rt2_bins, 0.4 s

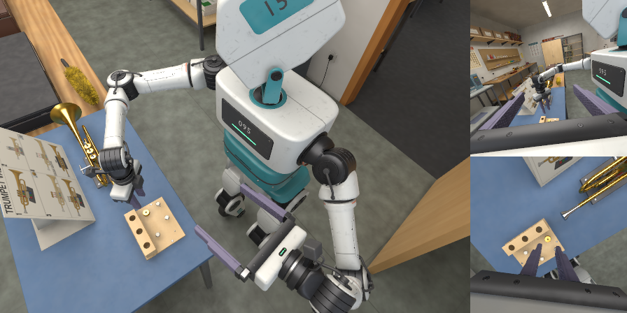R 468 -164 127, -1 0 -100, -74 -67 1, 35. L 358 157 450, 10 -99 -13, -99 -9 -6, 128. Base. Camera 508 326 995, -40 -39 -83, -74 67 4

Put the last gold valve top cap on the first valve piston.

0 127 132 78 128 128 128 184 128 128 128 128 128 128 0 128 128 128
